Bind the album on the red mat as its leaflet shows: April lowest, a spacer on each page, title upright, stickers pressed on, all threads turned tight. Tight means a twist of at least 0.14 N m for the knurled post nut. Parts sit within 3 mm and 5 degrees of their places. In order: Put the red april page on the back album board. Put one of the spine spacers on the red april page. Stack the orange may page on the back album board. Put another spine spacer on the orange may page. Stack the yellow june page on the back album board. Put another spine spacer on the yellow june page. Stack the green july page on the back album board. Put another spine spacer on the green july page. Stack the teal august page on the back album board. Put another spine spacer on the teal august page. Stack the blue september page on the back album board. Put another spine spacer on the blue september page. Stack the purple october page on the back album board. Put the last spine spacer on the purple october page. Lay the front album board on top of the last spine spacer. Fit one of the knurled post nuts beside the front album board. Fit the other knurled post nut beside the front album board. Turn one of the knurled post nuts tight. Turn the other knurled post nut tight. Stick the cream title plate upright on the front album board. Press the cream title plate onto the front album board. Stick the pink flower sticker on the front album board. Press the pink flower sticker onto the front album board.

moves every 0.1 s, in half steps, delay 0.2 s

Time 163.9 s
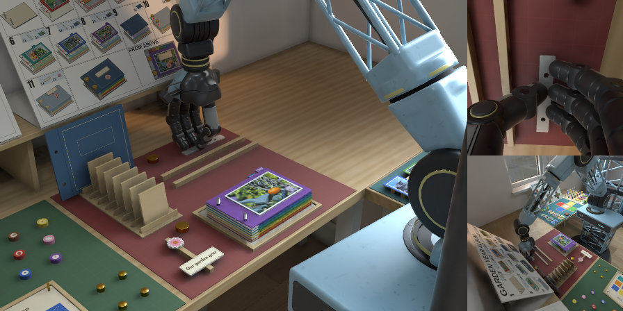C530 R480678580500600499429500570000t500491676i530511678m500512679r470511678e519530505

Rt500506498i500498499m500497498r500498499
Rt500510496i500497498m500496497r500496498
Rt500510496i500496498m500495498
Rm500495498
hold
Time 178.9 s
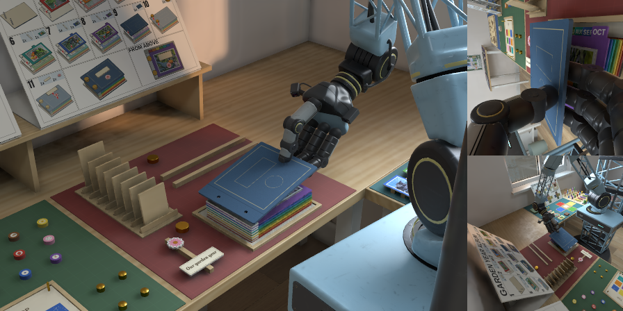C530 R525657528435548441535588533000t500504669i530524676m500524677r470524677e559521517

R500512500
R502512501
R502512501498500504500
R502514501496500505500
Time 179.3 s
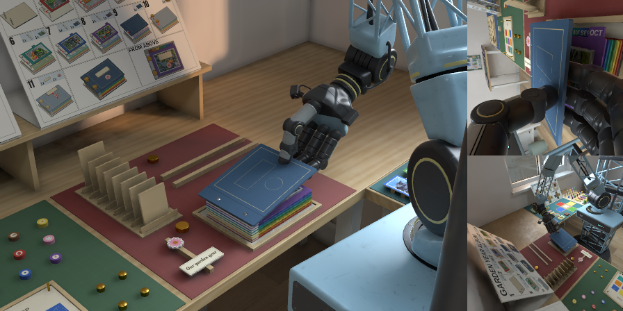C530 R525659528435548441535588533000t500504669i530524676m500524677r470524677e559522519

R502510501
hold
hold
R500500500
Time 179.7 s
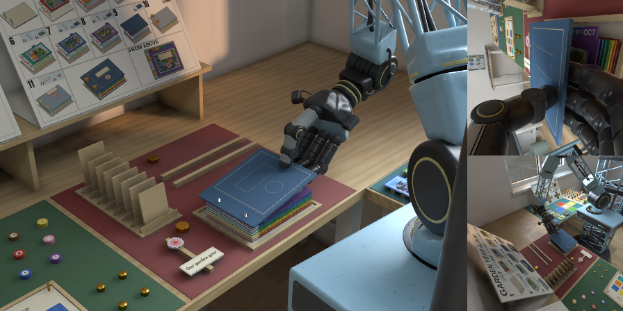C530 R526661528434545440533589531000t500504669i530524676m500524677r470524677e559524522

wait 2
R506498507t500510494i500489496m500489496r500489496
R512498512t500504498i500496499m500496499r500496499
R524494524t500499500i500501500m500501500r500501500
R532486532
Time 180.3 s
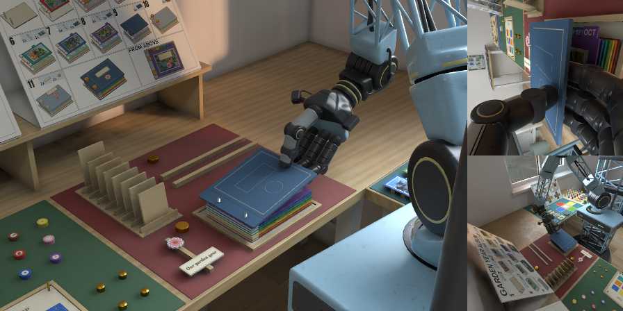C530 R526661528434545440533589531000t500504669i530524676m500524677r470524677e559525523

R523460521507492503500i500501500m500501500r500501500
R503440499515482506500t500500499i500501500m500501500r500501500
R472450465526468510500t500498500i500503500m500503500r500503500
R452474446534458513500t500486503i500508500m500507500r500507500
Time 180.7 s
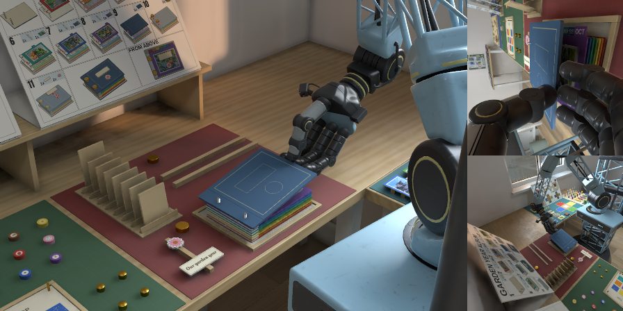C530 R531657533435546439532589533000t500502670i530525677m500525677r470526677e562524522

R442490433537452516500t500476505i500511501m500511501r500511501
R441492430537450516500t500472505i500514501m500513501r500513501
R441492430537452516500t500472504i500514501m500514501r500514501
R440492432537452516500t500477502i500513500m500513500r500513500
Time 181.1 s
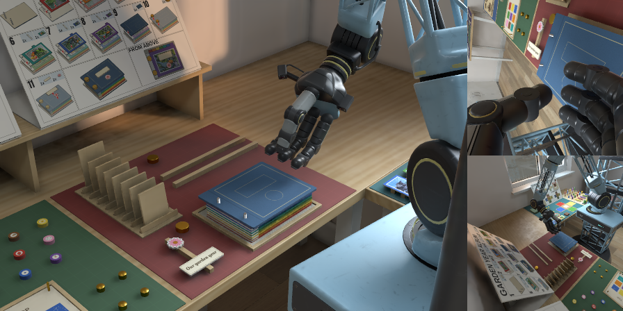C530 R522650521449555434508579560023t500488673i530533677m500533677r470534677e559513505

R443492431537452516500t500480501i500513500m500513500r500513500
R443492431537452516500t500484500i500512500m500512500r500512500
R442496428537454516500t500485500i500512500m500512500r500512500
R442504428537454516500t500486500i500512500m500512500r500512500
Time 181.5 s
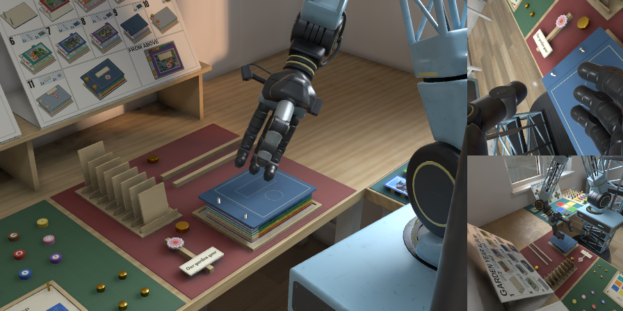C530 R510650507465568435476561576065t500461676i530549678m500549678r470549678e557506490

R444522429537454516500t500487500i500512500m500512500r500512500
R445542432537456516500t500487500i500512500m500512500r500512500
R453568442531462514500t500487500i500512500m500511500r500512500
R463582455524470511500t500487500i500512500m500511500r500512500
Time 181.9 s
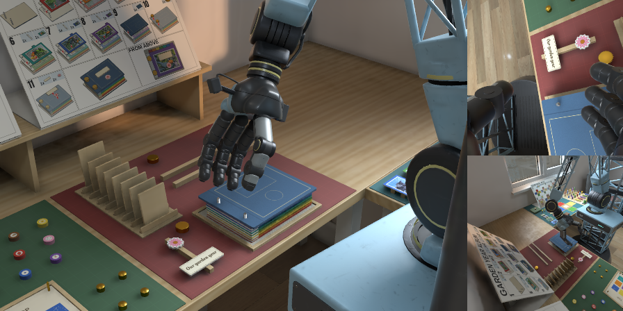C530 R499653493476580444445536575095t500446676i530564678m500563678r470564678e555502479

R475576473515484506500t500487500i500511500m500511500r500511500
R482558487507494503500t500487500i500511500m500512500r500511500e456522526
R480532496t500487500i500511500m500510500r500510500e469514515
R472512499t500489500i500508500m500509500r500509500
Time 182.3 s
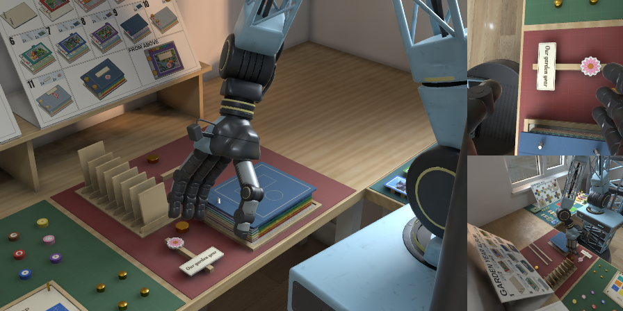C530 R492668485481586452430522568123t500432676i530578678m500577678r470578678e546506484

R479500497m500504500
Ri500499500m500501500r500504500
Rt500499500m500498500
Ri500497500m500497500r500501499
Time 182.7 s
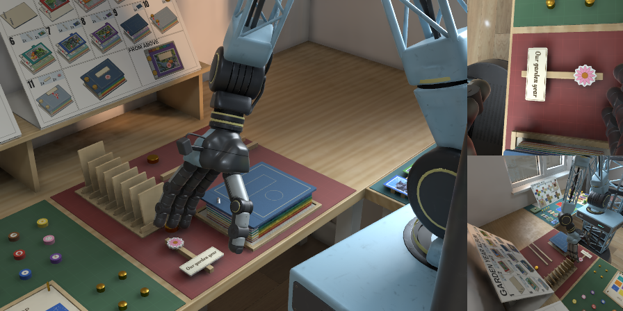C530 R488670484481586453430521568144t500420676i530588678m500588678r470588678e543508484

Ri500498500m500497500
Ri500498500m500497500
Ri500498500r500499500
Ri500497500m500498500
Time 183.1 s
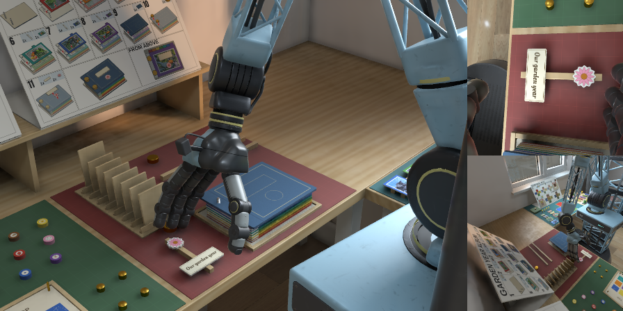C530 R488670484480586453430521568141t500419676i530584678m500583679r470589678e543508484

Ri500497500m500498500
Ri500497500m500497500
Ri500498500
Ri500498500
Rr500499501
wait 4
Rr500499500
hold
hold
Rr500499500
hold
hold
R500466509
R499432522
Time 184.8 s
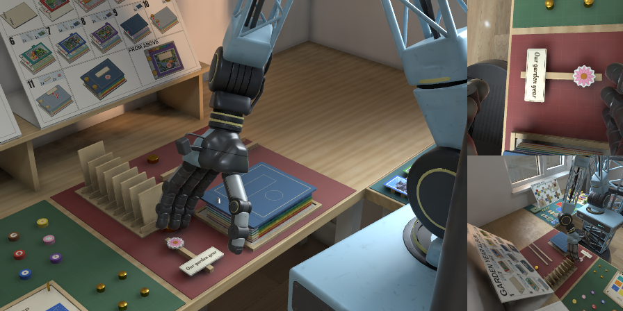C530 R488670484480586453430521568136t500420676i530578678m500579679r470588678e543508484

R494410543
R483416563r500499500
R473440586r500498500
R468472602r500498500
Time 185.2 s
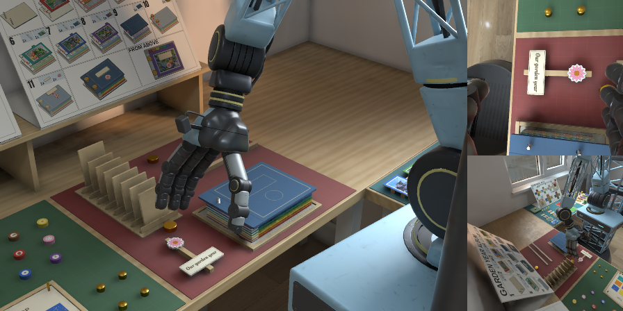C530 R487657490480586453430521568136t500419676i530578678m500579679r470588678e551503477

R465504609r500498500
R464522611r500498500
R467532610r500497500
R467534610
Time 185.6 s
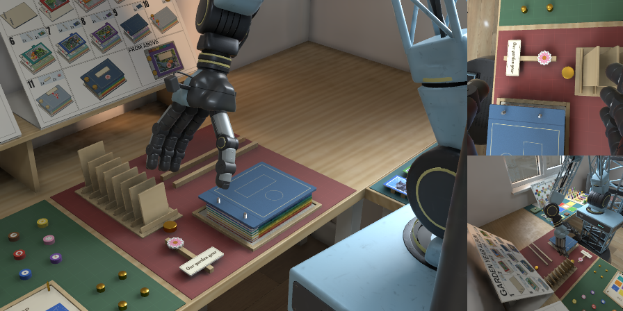C530 R481652510481586453430521568136t500420676i530578678m500579679r470585678e545508488

R465534609r500497500
R465532609
R466532607r500497500e458558565
R467534604
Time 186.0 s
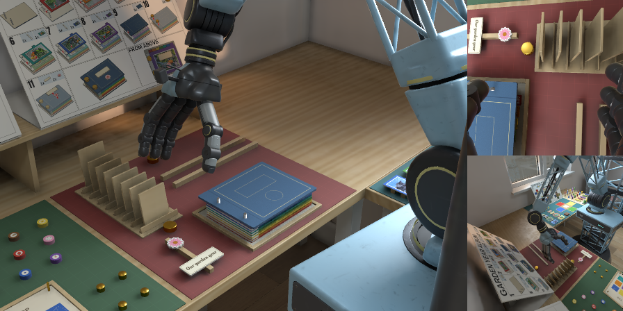C530 R474659533481586452430522568136t500420676i530578678m500579679r470581678e536519503

R472542582
R482546555
R489534515
R489518484
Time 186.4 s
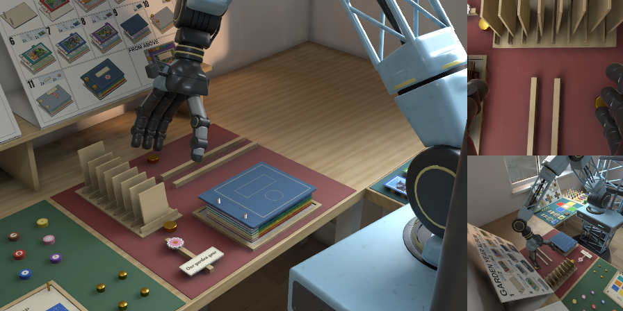C530 R467667552481586452430522568136t500420676i530578678m500579679r470579679e529531515

R489506465
R489500460
R491500461
R491500461
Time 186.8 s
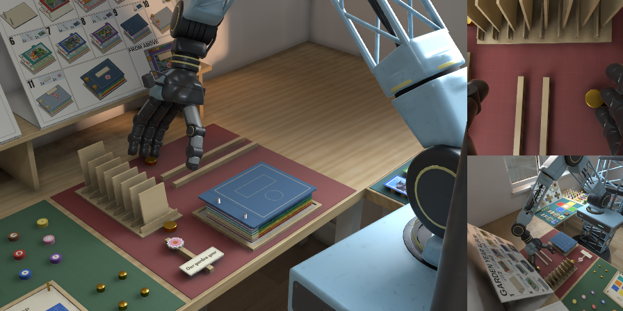C530 R465670549480586453430521568136t500420676i530578678m500579679r470579678e528531514

R490500463
R491500465r500499500
R495500478
hold
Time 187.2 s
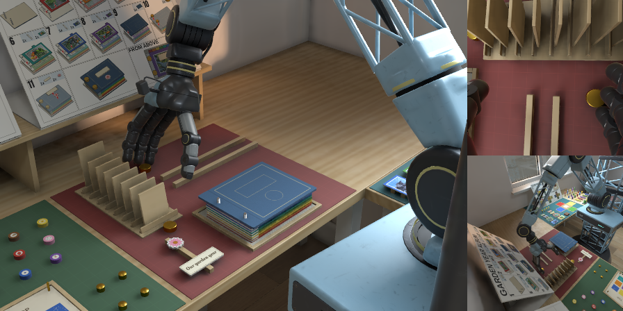C530 R463670541480586453430521568136t500420676i530578678m500579679r470579678e528528510

hold
hold
R507474503
R517450505
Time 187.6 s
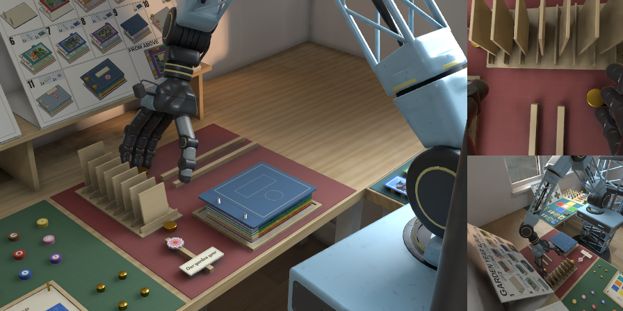C530 R463670539480586453430521568136t500420676i530578678m500579679r470578678e528528510

R533444504
R541462501
R529480500
hold
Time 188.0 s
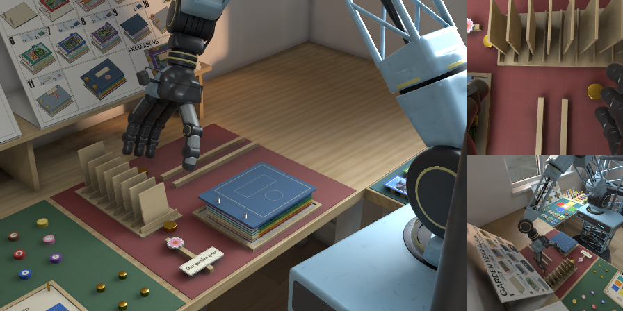C530 R466663540480586453430521568136t500420676i530578678m500579679r470578678e532524507

hold
hold
hold
Rt500499500i500503499r500503499
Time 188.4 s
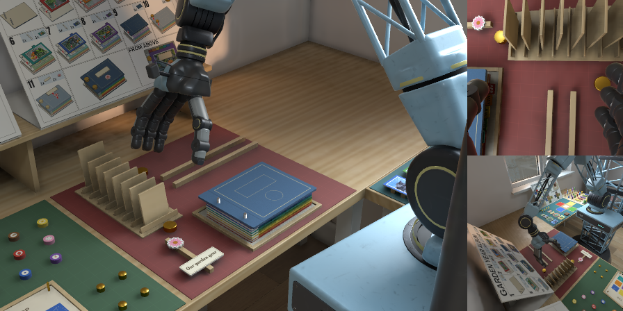C530 R470660540480586453430521568136t500420676i530578678m500579679r470578678e534522506

Rt500496500i500515496m500503500r500512497
Rt500492500i500526491m500507500r500531489
Rt500493501i500536484m500510500r500534486
Rt500492500i500529485m500508500r500533482
hold
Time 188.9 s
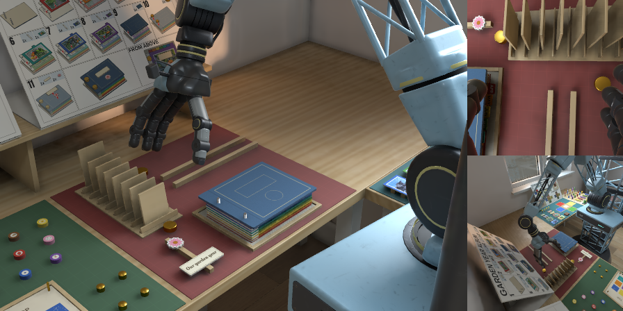C530 R470660540480586453430521568144t500416676i530591675m500582679r470591675e534522506

Rm500501500
Ri500505496
Rt500499500i500505496
R500498500503500499500t500503500m500497500r500501499
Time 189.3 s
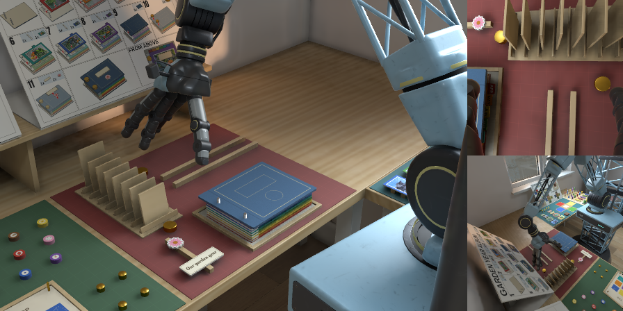C530 R470660540480586453430521568153t500408676i530620660m500591678r470624658e534522506

R497498501505500498500t500507500m500493500
R496496500508502497500t500510500m500491500
R493496501509502495500t500510499m500490499
R491494500509502495500t500509499m500490499
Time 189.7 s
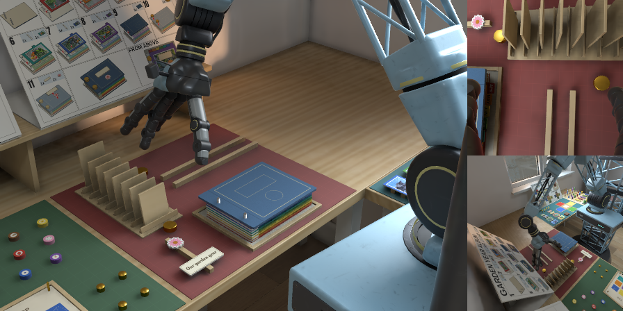C530 R469660540481587455430520569149t500412677i530624657m500585679r470624657e534521504

R490494502511502494500t500508499m500490499
R490494502514504493500t500507500m500490500
R488492501514504493500t500507500m500490500
R488496501514504493500t500507500m500489500
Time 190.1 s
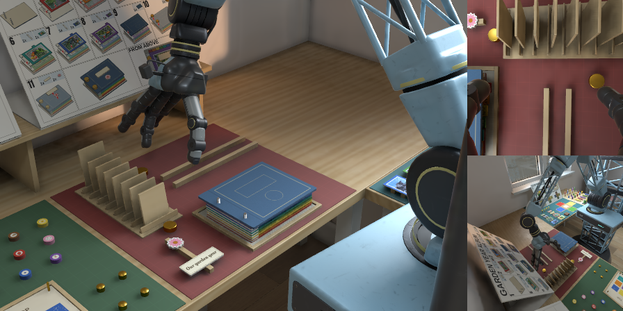C530 R468659541483591461432518571126t500423676i530624657m500572678r470625657e533519499

R488500503514502493500t500507500m500488500
R488504503515502491500t500508500m500488500
R488508503517504492500t500508500m500488500
R488512501516504494500t500509500m500489499
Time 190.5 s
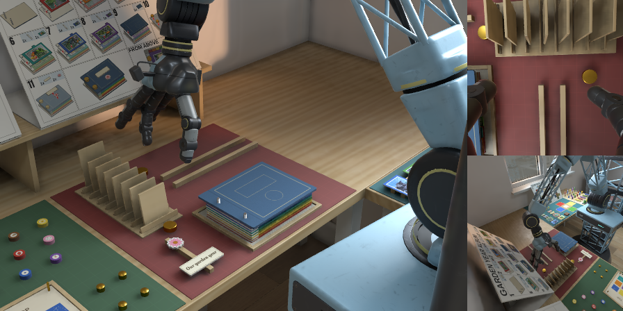C530 R466659541487594469435515574108t500430676i530624657m500561678r470625657e531518496

R488516501514504493500t500509500m500489494
R489522504514504493500t500509499m500489488
R488526501514502493500t500509500m500489485
R488526501514502493500t500509500m500490488
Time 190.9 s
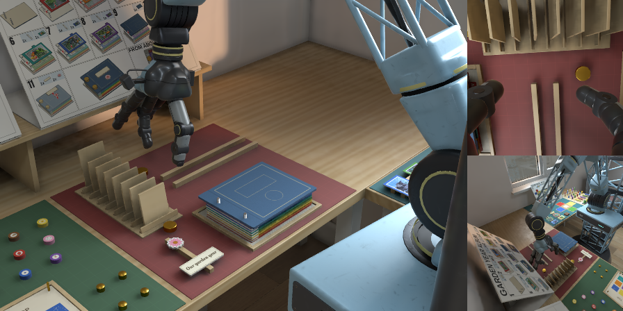C530 R463662542491598481438510578081t500440676i530624657m500544675r470625657e526518491

R489526504514502493500t500510497m500490493
R488528501511502494500t500511492m500496498
R490526502511502496500t500512487m500497499
R489524506511502496500t500511485m500498500
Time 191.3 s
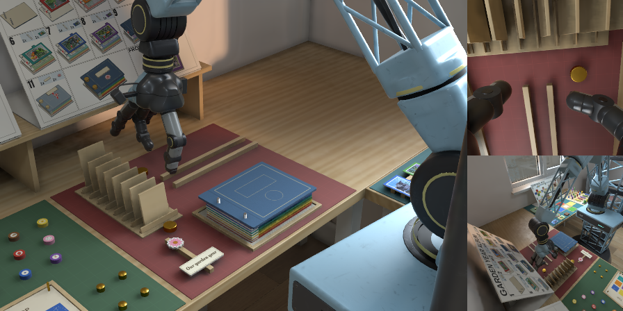C530 R461667543496599490439506579057t500451675i530624657m500531660r470625657e520520488

R487524505511502496500t500510489
R487522510509502495500t500507495m500499500
R486518511508502497500t500500503i500498502m500492497r500497502
R485516513505502498500t500494504i500501500m500499500r500501500
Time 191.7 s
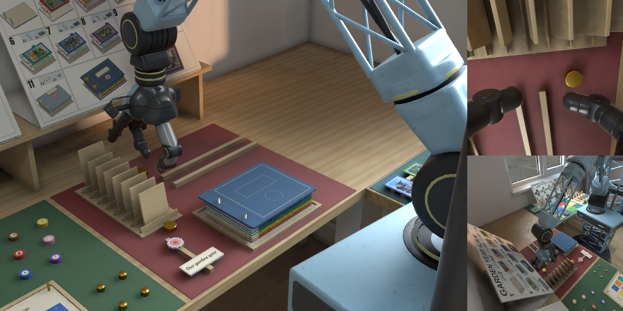C530 R459672544499600496441502581040t500465659i530624657m500529660r470625657e515523486

R484514512t500498499m500501500
R485510515t500502497r500502499
R485506515t500504497
R485506513i500501499
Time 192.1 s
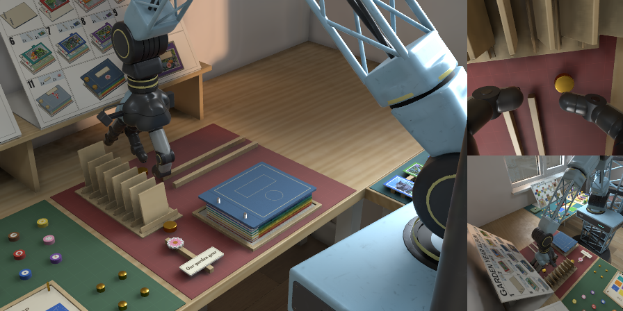C530 R456676547500600499442501581040t500464660i530624657m500527660r470625656e511526487

R488506512t500503499
R489504510i500502498
R491502509t500502500
R495502507
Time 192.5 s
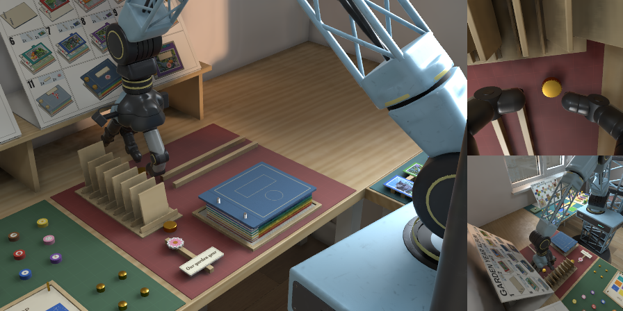C530 R453677550500600499442501581038t500467658i530623658m500528660r470625657e509528489

Rt500501500e492504494
R499500502
hold
hold
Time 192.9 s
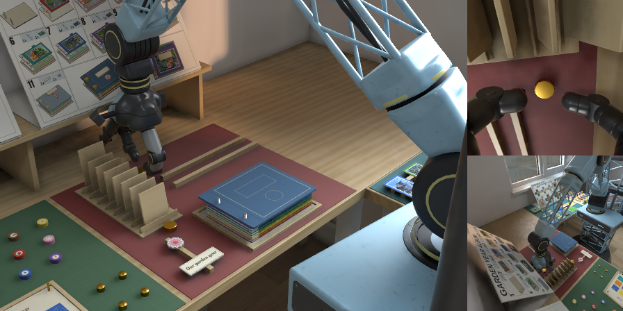C530 R452677551500600499442501581037t500469658i530623659m500528660r470625657e508529489

hold
hold
R500516500
R500530500
R500534500501500498500
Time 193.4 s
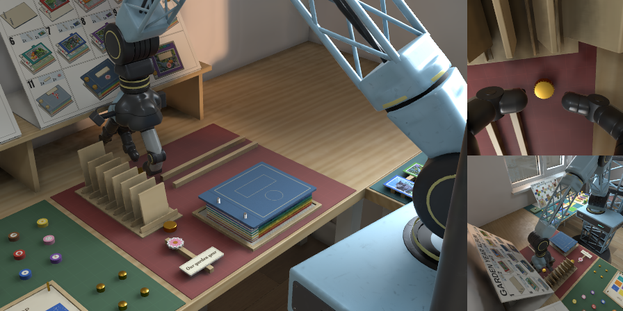C530 R452677551500600499442501581037t500469658i530623659m500528660r470625657e507530488

R501522498
hold
R500502500
hold
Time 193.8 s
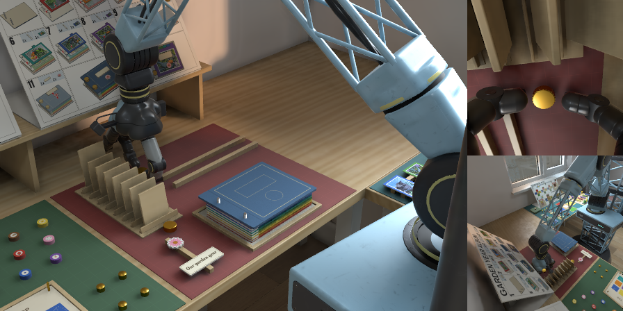C530 R452683551501600499442501581037t500469658i530623659m500528660r470625657e505532490

hold
Rt500503500i500502498m500497500
R500500500500498500500t500507500m500494500
Rt500510500m500490500
Rt500501500m500500501
R500500500500498500500t500500499i500501499m500498499r500498501
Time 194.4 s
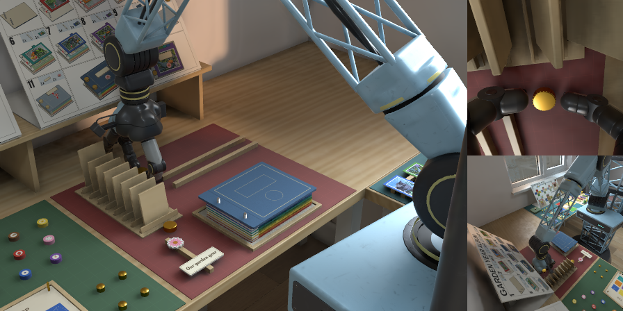C530 R452683551501600500441501581032t500471658i530622659m500526660r470625657e505532490

Rt500501498i500498502m500496497r500495505
Rt500504498i500493505m500492497r500493506
R502500501500498500500i500491507r500492506
Rt500504499i500492506r500492506
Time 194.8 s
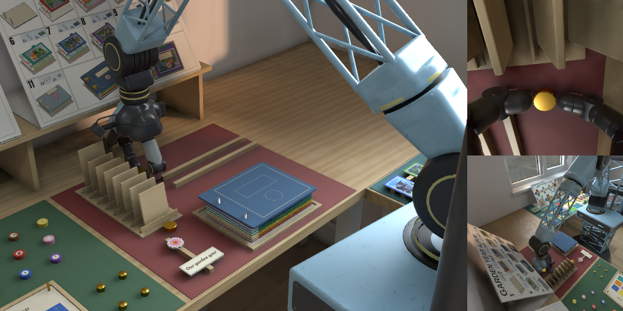C530 R452683551501600499440501580023t500475657i530620661m500521658r470622660e505532490

R501502498500498500500t500505499i500493505m500495499r500492506
Rm500494498r500492505
R502502496i500495503r500492505
R503490497t500505498m500493497r500492505
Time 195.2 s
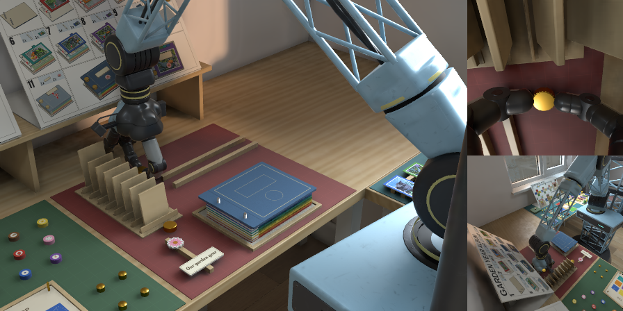C530 R452683551500600501439499579021t500476657i530612667m500520659r470613666e506531490

R510478493497504497500r500492505
R528464482r500492505
R549452469498504499500r500492504
R564438460498500499500
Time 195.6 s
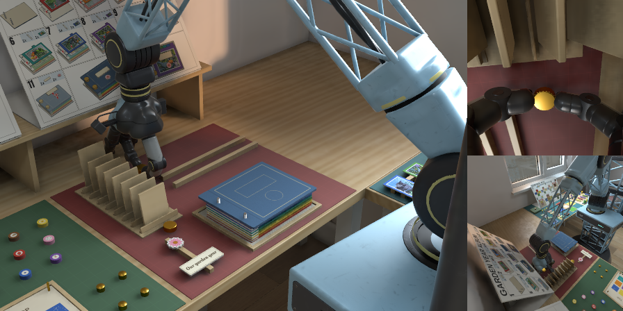C530 R453680550500600500441500580020t500476657i530603673m500520659r470604672e508528487

R570432455498494499500
R567428453498486499500i500505497r500496502
R564426454499476497500
R554438456499460497500
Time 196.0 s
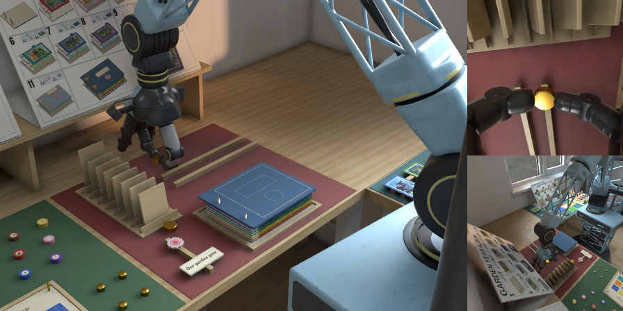C530 R463669543500600500440500580020t500477657i530602674m500520659r470598675e518519482

R546458459499448497500
R540476463498442499500
R534486467498440499500
R530492467499438497500
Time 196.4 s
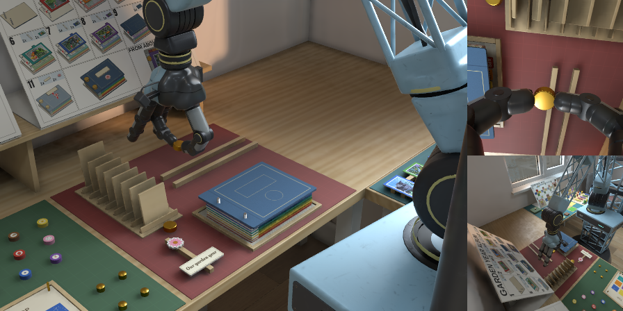C530 R476656533500600500419500558020t500477657i530606672m500520659r470595677e536507474

R527494468499440497500
R526496472500440500500
R527498473500442500500
R528498471498442499500
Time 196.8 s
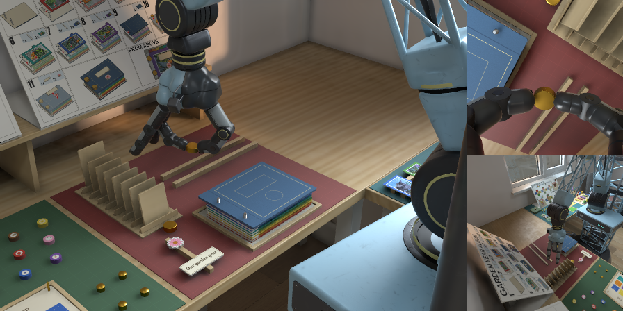C530 R482655527500600500402500519020t500477657i530606672m500520659r470595677e544504472

R527498468498442499500
R526502470500440500500
R525508469500440500500
R522524461498444499500
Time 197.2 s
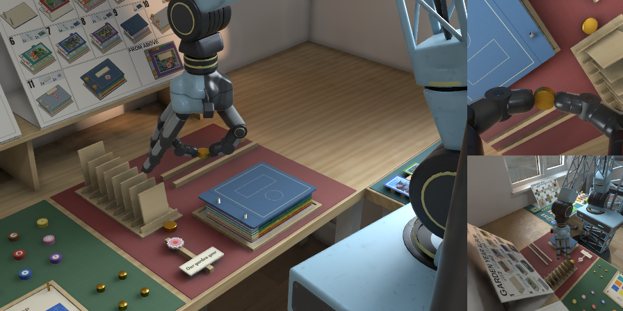C530 R488654521500600500403500477020t500477657i530606672m500520659r470595677e550501470

R516542459498452499500
R506558466500468500500
R500562476500484500500
R499542487500494500500
